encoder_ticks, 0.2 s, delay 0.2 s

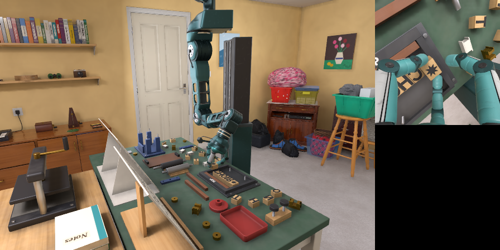R joints -111 -2 110 -36 -106 -141, 63 224 67, 18 -40 -90, -62 -76 21, 36, tips 0 -26 152, 21 12 151, -24 14 152. Torso joints 792. Base. Camera 285 1223 526, -10 -96 -26, -99 11 -3
784,2022,3297,1641,844,448,36,0,-26,152,21,12,151,-24,14,152,792,0,0,2048

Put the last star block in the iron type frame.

791,2021,3280,1651,866,456,14,0,-18,149,13,8,148,-13,7,148,792,0,0,2048
